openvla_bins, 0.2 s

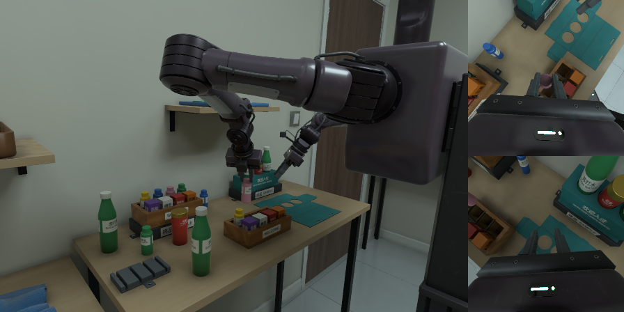R 181 77 1187, -59 78 21, 8 -20 98, 33. L 44 76 987, 12 71 69, 96 8 -25, 22. Base. Camera 458, 3 -98 -20

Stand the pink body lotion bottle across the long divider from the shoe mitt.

128 128 128 128 128 128 76 145 128 127 127 157 134 46 128 128 128
